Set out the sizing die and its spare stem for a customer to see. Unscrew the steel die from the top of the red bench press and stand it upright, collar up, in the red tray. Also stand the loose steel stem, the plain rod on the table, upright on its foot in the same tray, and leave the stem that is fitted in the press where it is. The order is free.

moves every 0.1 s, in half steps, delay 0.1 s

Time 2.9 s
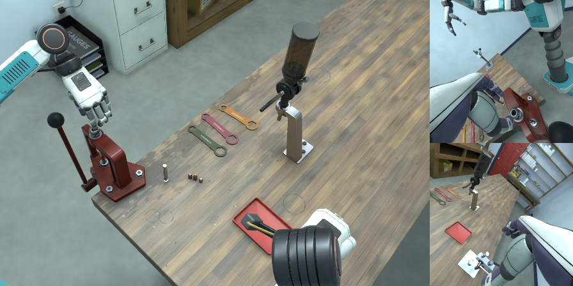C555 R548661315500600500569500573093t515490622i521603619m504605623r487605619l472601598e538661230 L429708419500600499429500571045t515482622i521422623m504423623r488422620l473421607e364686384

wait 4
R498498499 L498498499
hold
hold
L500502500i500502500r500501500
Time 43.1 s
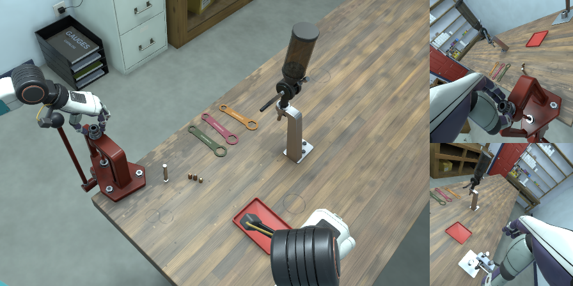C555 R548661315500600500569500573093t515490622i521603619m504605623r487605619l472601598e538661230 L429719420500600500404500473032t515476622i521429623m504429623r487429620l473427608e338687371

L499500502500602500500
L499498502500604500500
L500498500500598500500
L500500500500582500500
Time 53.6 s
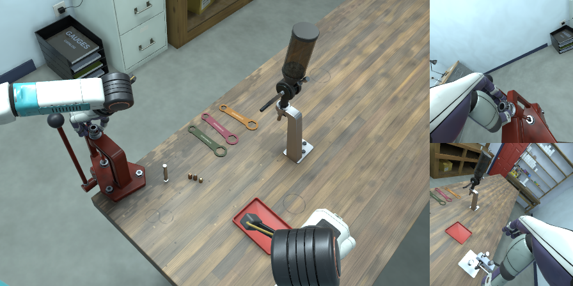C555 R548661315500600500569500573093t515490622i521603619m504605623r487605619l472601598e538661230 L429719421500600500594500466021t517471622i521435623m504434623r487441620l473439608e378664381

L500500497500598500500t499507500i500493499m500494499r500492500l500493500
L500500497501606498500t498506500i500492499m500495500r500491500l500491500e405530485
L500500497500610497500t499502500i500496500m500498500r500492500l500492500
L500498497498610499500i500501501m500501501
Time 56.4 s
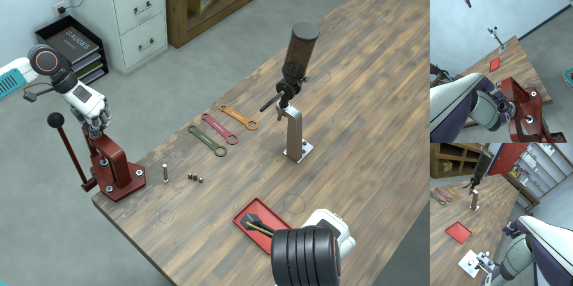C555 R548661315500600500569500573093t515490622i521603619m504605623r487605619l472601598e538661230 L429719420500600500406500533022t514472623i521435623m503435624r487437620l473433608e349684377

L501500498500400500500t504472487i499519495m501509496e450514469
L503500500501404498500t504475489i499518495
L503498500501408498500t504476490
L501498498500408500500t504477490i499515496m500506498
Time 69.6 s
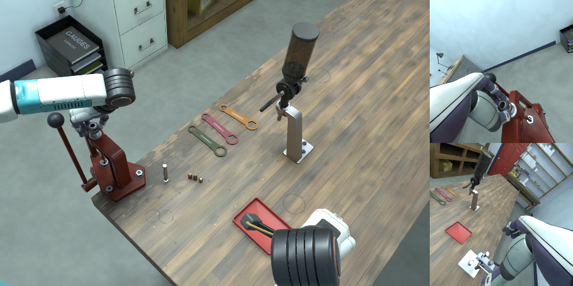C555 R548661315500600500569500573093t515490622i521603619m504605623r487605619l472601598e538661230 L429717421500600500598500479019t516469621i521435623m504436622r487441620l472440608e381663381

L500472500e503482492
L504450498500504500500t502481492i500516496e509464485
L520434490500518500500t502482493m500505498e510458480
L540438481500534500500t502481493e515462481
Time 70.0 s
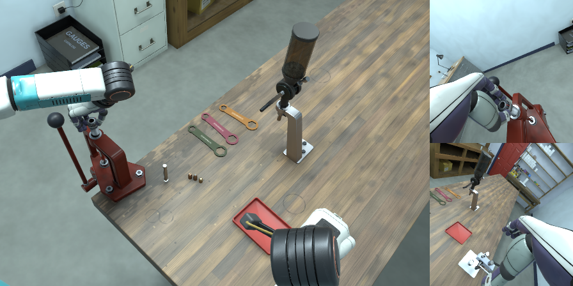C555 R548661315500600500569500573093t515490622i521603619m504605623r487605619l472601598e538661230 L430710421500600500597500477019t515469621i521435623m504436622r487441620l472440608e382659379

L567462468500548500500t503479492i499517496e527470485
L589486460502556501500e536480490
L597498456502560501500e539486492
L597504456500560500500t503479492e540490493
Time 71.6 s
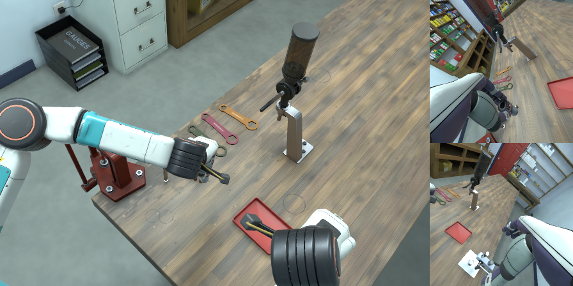C555 R548661315500600500569500573093t515490622i521603619m504605623r487605619l472601598e538661230 L509716386499600500461500408019t515470622i522436623m504436622r487441620l472440608e416656372

L593528461498558499500
L593528461500558500500e553540490
L593526461500560497500e555542487
L592528460500560497500e558550484
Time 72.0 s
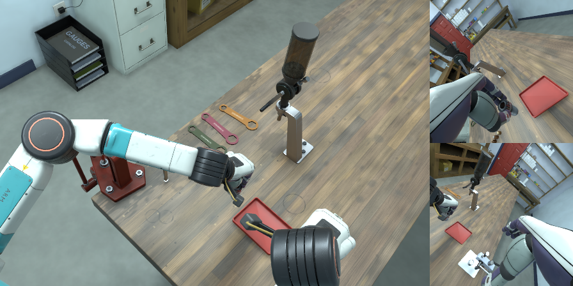C555 R548661315500600500569500573093t515490622i521603619m504605623r487605619l472601598e538661230 L530723377498600500425499434019t515470622i522436623m504437622r487441620l472440608e428664371

L591532461500558497500t504481493m501503499e564562479
L585542465500554497500e566568473
L572556472500544497500i498514496e560568471
L554566479500530497500t503481493e548562471
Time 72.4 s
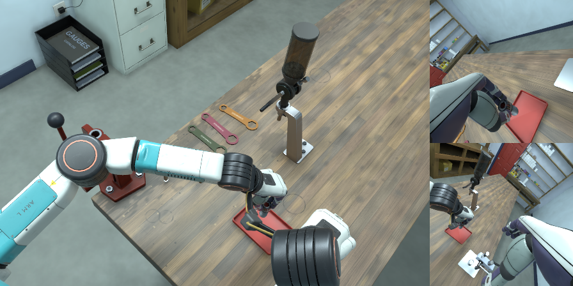C555 R548661315500600500569500573093t515490622i521603619m504605623r487605619l472601598e538661230 L549731369499600500404499471019t516470622i522436623m504437622r487441620l472440608e442677366

L533568487500514497500
L518562493
L508552499
L502538501
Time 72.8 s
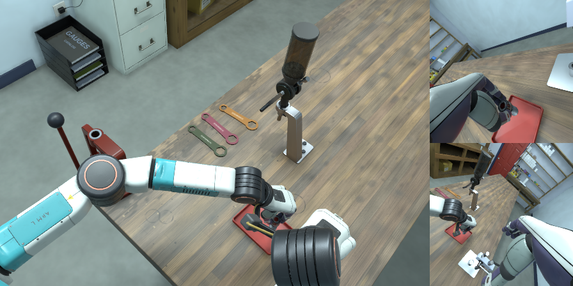C555 R548661315500600500569500573093t515490622i521603619m504605623r487605619l472601598e538661230 L556745366500600500402500481019t516470622i520436623m504437622r487441620l472440608e450689361

L497518500
L497502500
hold
hold
L500500500
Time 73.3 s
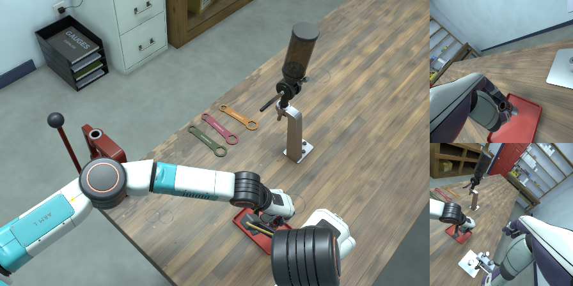C555 R548661315500600500569500573093t515490622i521603619m504605623r487605619l472601598e538661230 L556749366500600500402500481019t516470622i520436623m504437622r487441620l472440608e450692361

L500504500t501481493
L500508497
L498508499
L498510499
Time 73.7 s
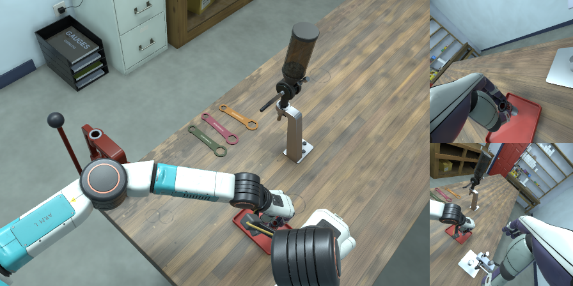C555 R548661315500600500569500573093t515490622i521603619m504605623r487605619l472601598e538661230 L556751366500600500402500481019t515470622i520436623m504437622r487441620l472440608e450692361

L500510500
L500508500
L500508500
L498508499
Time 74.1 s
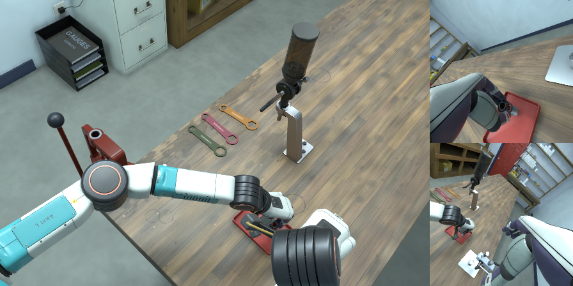C555 R548661315500600500569500573093t515490622i521603619m504605623r487605619l472601598e538661230 L556753366500600500402500481019t515470622i520436623m504436622r487441620l472440608e451694361

L498510499
L499510502
L499510502
L498498499
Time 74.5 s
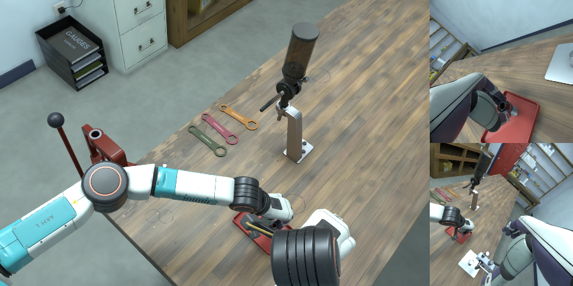C555 R548661315500600500569500573093t515490622i521603619m504605623r487605619l472601598e538661230 L556755366501600500402501481019t515470622i520436623m504437622r487441620l472440608e451695361

hold
hold
hold
hold
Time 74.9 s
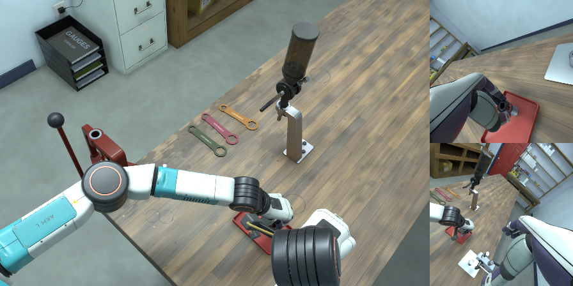C555 R548661315500600500569500573093t515490622i521603619m504605623r487605619l472601598e538661230 L556755366500600500402500481019t515470622i520436623m504437622r487441620l472440608e451695361

hold
L499500502t501489497i500508499m500501500
Lt500499500i500501500m500501500
Lt500501500i500499500m500499500r500499500l500499500
L500496500
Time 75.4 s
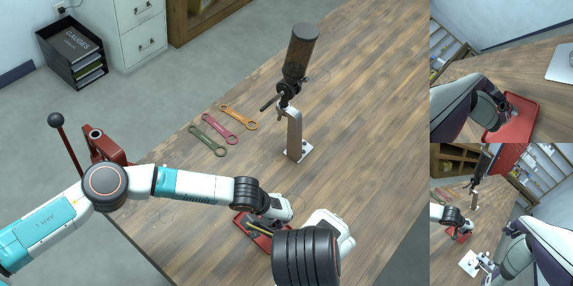C555 R548661315500600500569500573093t515490622i521603619m504605623r487605619l472601598e538661230 L556755366500600500402500481021t515472622i520435623m504436623r487441620l472440608e450695361

L500480500i500499500m500498500r500498500l500498500
L498456499t500500499i500499500r500498500l500498500
L494432501502498501500t500504500i500495500m500496500r500495500l500495500
L485418506500492503500t500507500i500492500m500493500r500492500l501492500
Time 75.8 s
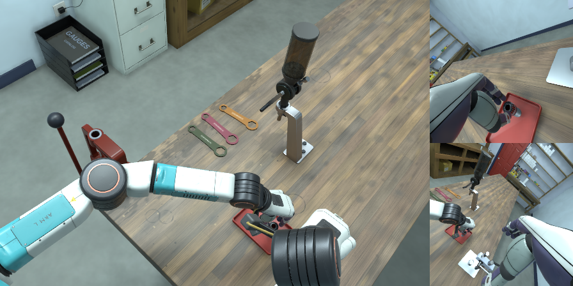C555 R548661315500600500569500573093t515490622i521603619m504605623r487605619l472601598e538661230 L555746366500600500402500480025t515473622i520432623m504433623r487438620l472437608e450691361

L461424521499480502500t500505500i500494500r500489500l500489500e462440526
L436440537500468500500r500491500l500492500e441434540
L416464546500464500500l500494500e426442547
L408486550500464500500m500499500
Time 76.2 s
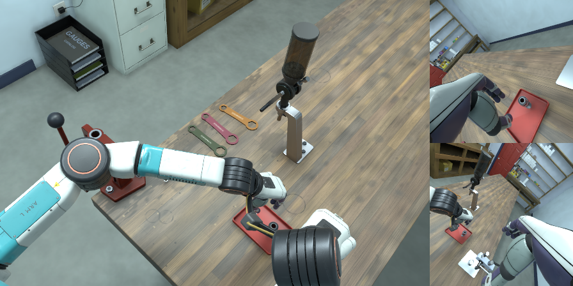C555 R548661315500600500568500573093t515490622i521603619m504605623r487605619l472601598e538660230 L543733373500600500408500460036t515478622i520426623m504428623r487427620l472426608e438677369

L406500554499464502500
L406500554499462502500
L404498552500462500500e427476529
L405498551500464500500e432476523
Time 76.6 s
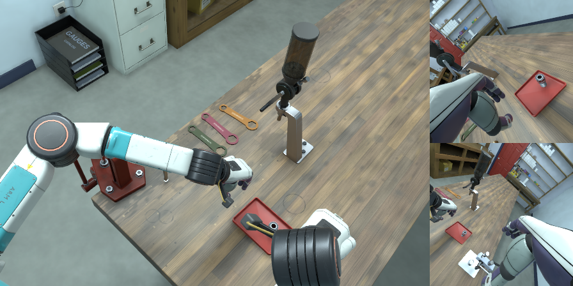C555 R548661315500600500569500573093t515490622i521603619m504605623r487605619l472601598e538661230 L522733385501600500423501436037t515478622i520426623m504427623r487426620l473424608e421672377

L407500552499464502500e431482520
L406500554500462503500
L406498554500462503500
L407498552499464502500
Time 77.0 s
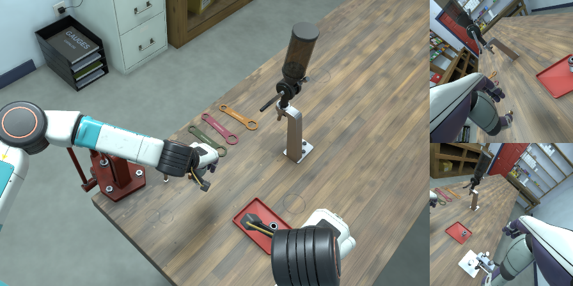C555 R548661315500600500569500573093t515490622i521603619m504605623r487605619l472601598e538661230 L504733395500600500441500419037t515478622i520426623m504427623r487426620l473424608e410670381

L412500548499466502500e440496509
L419502546500468503500e448494505
L431506540502478501500e451500505
L443512532502488501500
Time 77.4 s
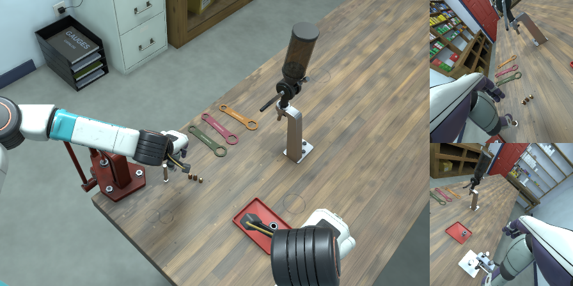C555 R548661315500600500569500573093t515490622i521603619m504605623r487605619l472601598e538661230 L486733405500600500463500407037t515478622i520426623m504427623r487426620l473424608e396669383

L459520521499494502500
L475524513
L488516506
L496506502
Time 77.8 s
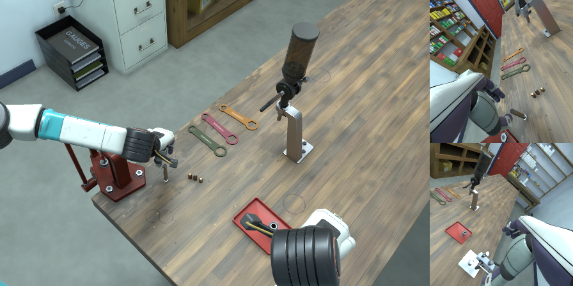C555 R548661315500600500569500573093t515490622i521603619m504605623r487605619l472601598e538661230 L478738410500600500466500406037t515478622i520426623m504427623r487426620l473424608e388672384

hold
hold
L501518498t500499500i501504499m500502500r500503500l500502500
L501538498i501505499m499500500r500504500l500504500
L500548500t501491498i500508499m500502499
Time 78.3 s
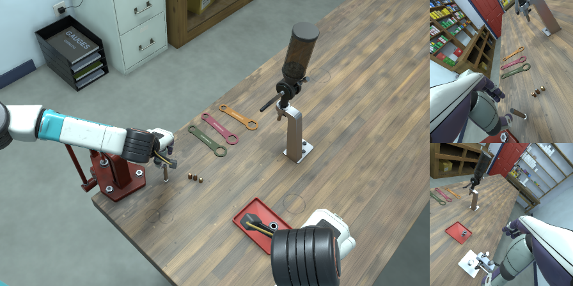C555 R548661315500600500569500573093t515490622i521603619m504605623r487605619l472601598e538661230 L478740410499600500466499406036t515478622i521428623m504427623r487427620l473425608e388673385

L500548500t500499500i500499500m500501500
L498538499t500499500i500498500e506510502
L498528499t501488497i500505499m500504499
L501514498t500501501i500499500m500501500
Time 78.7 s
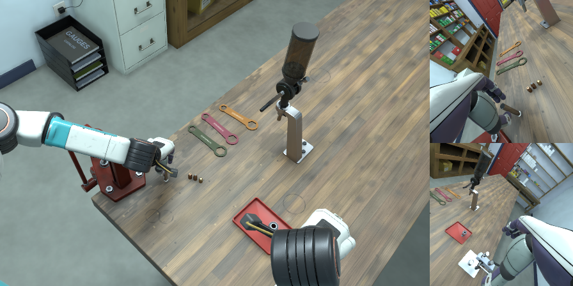C555 R548661315500600500569500573093t515490622i521603619m504605623r487605619l472601598e538661230 L478750410499600500466499406030t515474621i521431623m504429623r487430620l473428608e390677386

Lt500497500i500499500m500501500
Lt499506502i500497501
hold
Lt500501501i500498501r500503500l500504500
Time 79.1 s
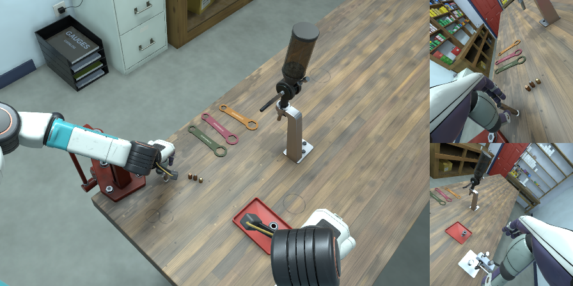C555 R548661315500600500569500573093t515490622i521603619m504605623r487605619l472601598e538661230 L478752410499600500466500406026t515472621i521431623m504430622r487430620l473428608e391677386

Lt500496500i500502500m500504500r500506500l500507500
Lt500495500i500506500r500506500
Lt500495500i500508499m500504500r500507500l500505500
Lt500496500i500507499m500504500r500506500l500504500
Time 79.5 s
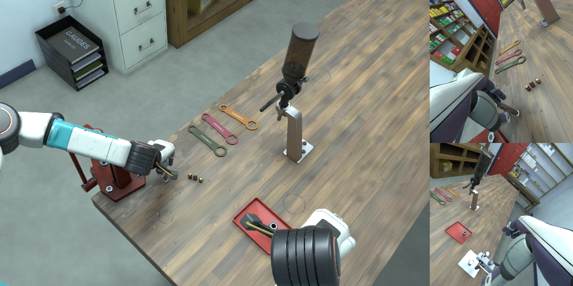C555 R548661315500600500569500573093t515490622i521603619m504605623r487605619l472601598e538661230 L478752410499600500466500406022t515470622i521433623m504433622r487435620l472434608e391677386

Lt500496500i500505499m500504500r500507500l500504500
Lt500496500m500504501r500507499l500503500
Lt500496500m500504500r500507499l500503500
Lt500496500m500505500l500503500
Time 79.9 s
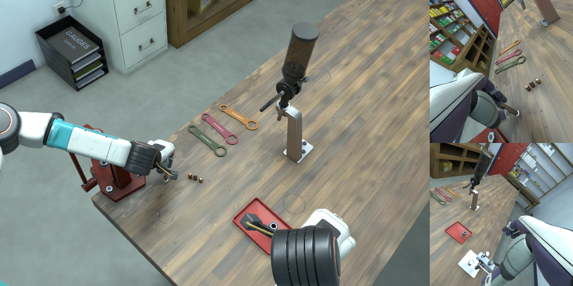C555 R548661315500600500569500573093t515490622i521603619m504605623r487605619l472601598e538661230 L478752410499600500466500406011t515465622i521440622m504438623r487444620l472439608e391677386

Lt500496500m500505500r500502500l500504500
Lt499500500m500503500l500504500
Lt500497499i500497501m500501500r500496500l501500500
Lt500492497i500499500m500501499
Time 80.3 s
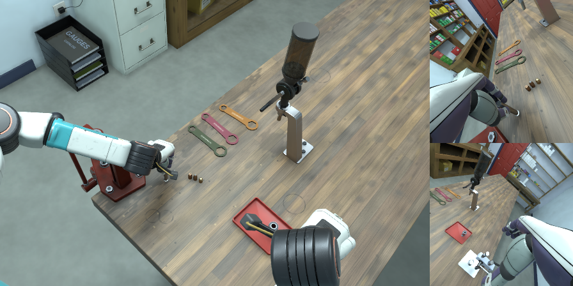C555 R548661315500600500569500573093t515490622i521603619m504605623r487605619l472601598e538661230 L478752410499600500466500406007t515463623i521440622m504442623r487448619l472444607e391677386

Lt501490496i500501500m500502499l500498500
Lt500495498i500501500
Li500503500m500505498l500501500
Lt499497499r500501500
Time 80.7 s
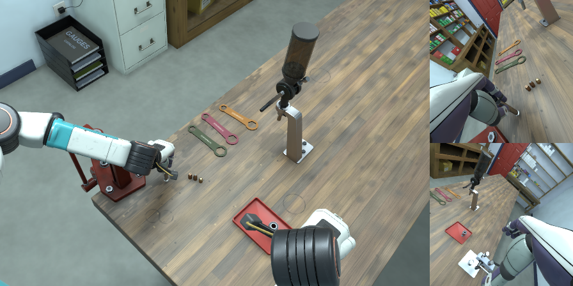C555 R548661315500600500569500573093t515490622i521603619m504605623r487605619l472601598e538661230 L478752410499600500466500406005t516460621i521438623m504441623r487444619l472442608e391677386

Lt499496499
Lt499495499
L498496499
L498478499
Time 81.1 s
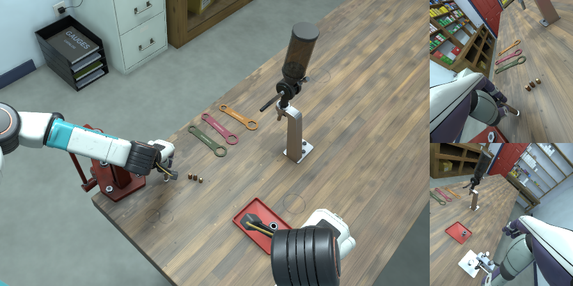C555 R548661315500600500569500573093t515490622i521603619m504605623r487605619l472601598e538661230 L478752410499600500466500406005t516460622i521439622m503443623r487445619l473443607e391677386

L501456498
L515436494501508498500
L532430484500518500500
L558450471500528500500t499493497e529474492
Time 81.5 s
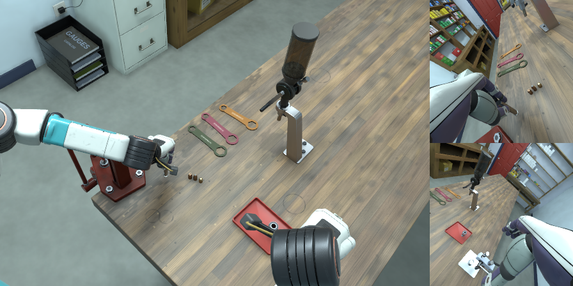C555 R548661315500600500569500573093t515490622i521603619m504605623r487605619l472601598e538661230 L479744409500600500464500407004t516460622i521439622m503443623r487445619l473443607e389675385

L578474461500534500500t500492497i499503499m501504498e549484492
L587490456500538500500e559494492
L588496454500538500500m501505498
L588496454500538500500t499493497
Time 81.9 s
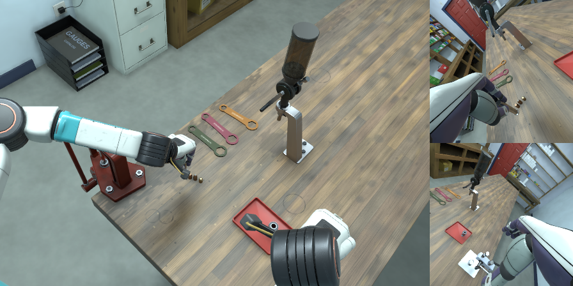C555 R548661315500600500569500573093t515490622i521603619m504605623r487605619l472601598e538661230 L495737402499600500443499418004t516460622i521439622m504442623r487445619l473443607e399671383

L590498456500536500500
L589498457500536497500e565510484
L589498457500538497500e566508480
L587496456501538498500
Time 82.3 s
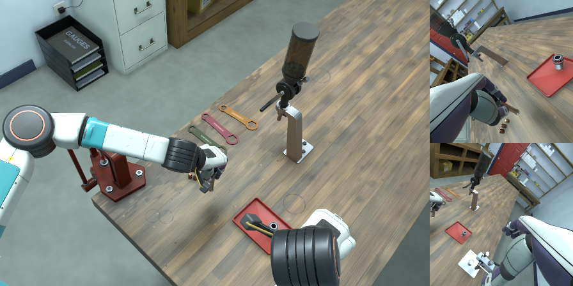C555 R548661315500600500569500573093t515490622i521603619m504605623r487605619l472601598e538661230 L517736391499600500420499440004t516460622i521439622m504442623r487445619l473443607e418674379

L588496454501536498500
L586500458500536500500
L579506460498534499500
L563520468500522497500
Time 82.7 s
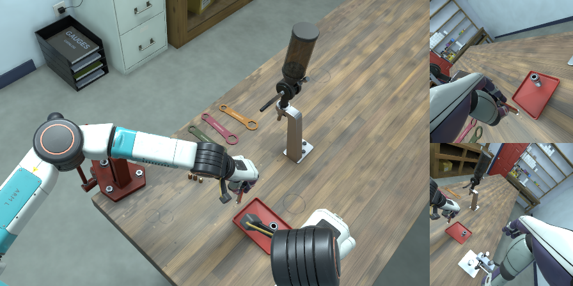C555 R548661315500600500569500573093t515490622i521603619m504605623r487605619l472601598e538661230 L534736382499600500408499462004t516460622i521439622m504442623r487445619l473443607e430678375

L544536479501512498500
L524540488e527524485
L509536495e510512493
L501520498
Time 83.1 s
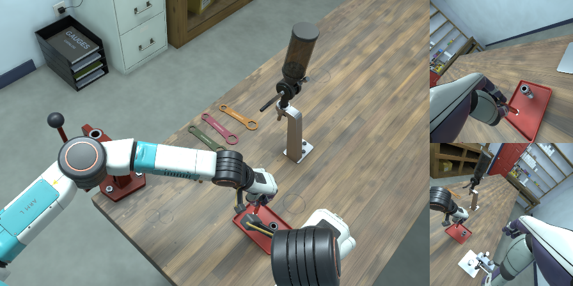C555 R548661315500600500569500573093t515490622i521603619m504605623r487605619l472601598e538661230 L544743377499600500404499473004t516460622i521439622m504442623r487445619l473443607e439685370

hold
hold
hold
hold
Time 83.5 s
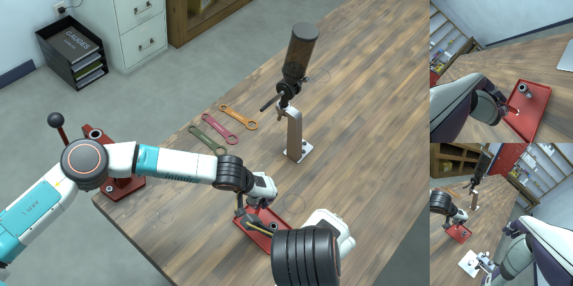C555 R548661315500600500569500573093t515490622i521603619m504605623r487605619l472601598e538660230 L545746377499600500404499473004t516460622i521439622m504442623r487445619l473443607e440686369

hold
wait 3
L497512500
L497526500
L498526499
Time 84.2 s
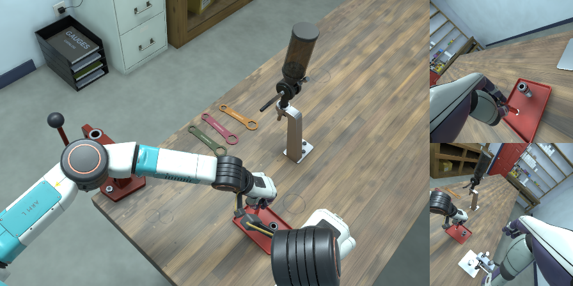C555 R548661315500600500569500573093t515490622i521603619m504605623r487605619l472601598e538660230 L544748377499600500404499473004t516460622i521439622m504442623r487445619l473443607e440687370

L501516498t498494498m500506498
L501506498
hold
hold
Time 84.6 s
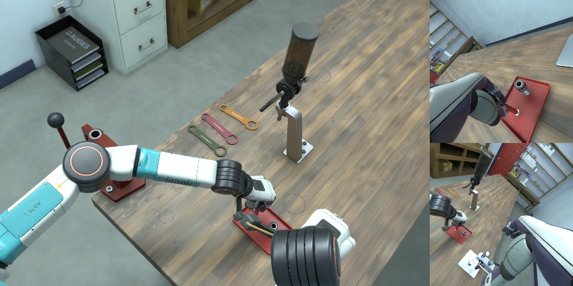C555 R548661315500600500569500573093t515490622i521603619m504605623r487605619l472601598e538660230 L545751377500600500404500473004t515460622i521439622m503443623r487445619l473443607e440689370

Lt499495498i500502500m501504498
Lt500498499i500501500m500501499
Lt500501500i500499500m500499500
Lr500499500l500499500
Lt500501500i500499500m500499500r500498500l500498500
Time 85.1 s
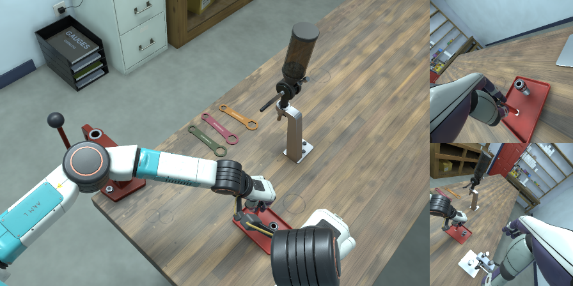C555 R548661315500600500569500573093t515490622i521603619m504605623r487605619l472601598e538660230 L545751377500600500404500473006t516461622i521439622m503442623r487445619l473443607e440689370

Lt500501500i500497500m500499500r500498500
Lt500503500i500496500m500497500r500496500l500496500
Lt500508500i500493500m500492500r500492500l500491500
Lt500511500i500489500m500489500r500492500l499488500
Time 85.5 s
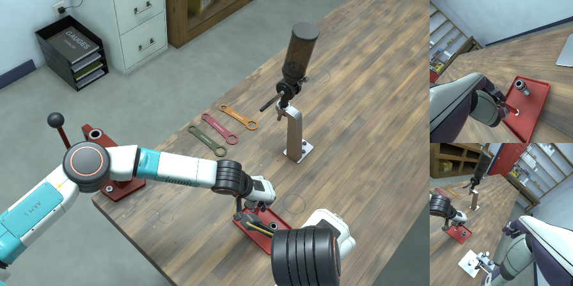C555 R548661315500600500569500573093t515490622i521603619m504605623r487605619l472601598e538660230 L545751377499600500404499473010t515463622i521436623m503440623r487443619l473441607e440689370

Lt500513500i500487500m500489500r500491500l500488500
Li500491500r500490500l500492500
Li500497500
hold
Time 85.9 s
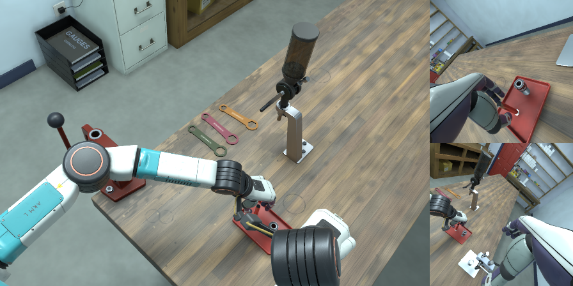C555 R548661315500600500569500573093t515490622i521603619m504605623r487605619l472601598e538660230 L545751377499600500404500473036t515476622i521422623m503428623r487431619l472427608e440689370

Li500502500m501500500l500499500
Li500502500
L498496499i500503500
L498494499i500503500
L499482502i500503500
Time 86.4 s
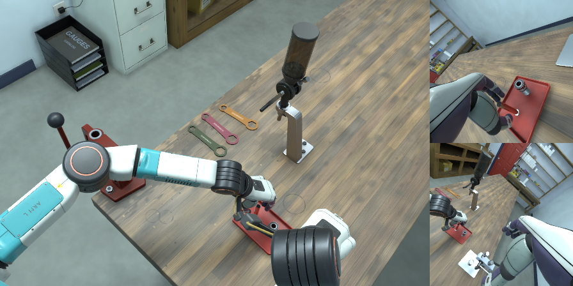C555 R548661315500600500569500573093t515490622i521603619m504605623r487605619l472601598e538660230 L545751377499600500404500473037t515478622i521425623m504427623r487427619l472425608e440689370

L500466500
L500450500
L498440499
L498434499
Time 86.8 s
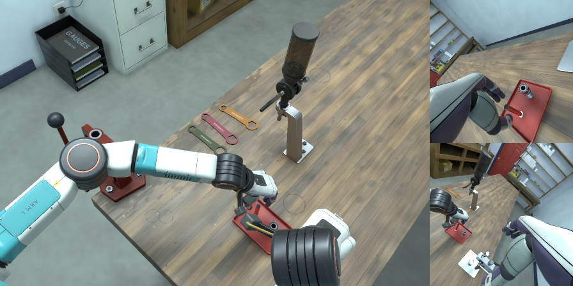C555 R548661315500600500569500573093t515490622i521603619m504605623r487605619l472601598e538660230 L545743377500600500404500473036t515478622i521427623m504427623r487427619l472425608e440686370

L500434500e498466493
L500440500e503468492
L501448498e498476493
L498458499e498482496
